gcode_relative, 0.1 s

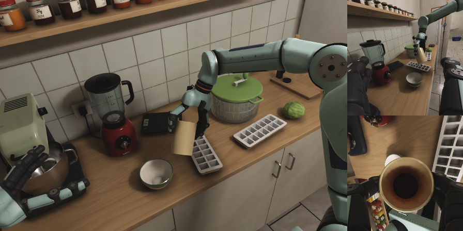R 599 -77 216, 7 46 -88, -18 -87 -47, 76, tips 0 -49 176, 15 49 178, -15 52 178. L 505 341 354, 45 -89 -7, -89 -45 -5, 152, tips 0 92 177, 15 -91 178, -15 -91 178. Camera -21 238 806, 73 -33 -59, -47 -88 -9

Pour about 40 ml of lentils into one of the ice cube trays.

T1 G91 G1 X-0.1 Y-17.6 Z-0.5 A1.7 B1.5 C-3.4 S61.9
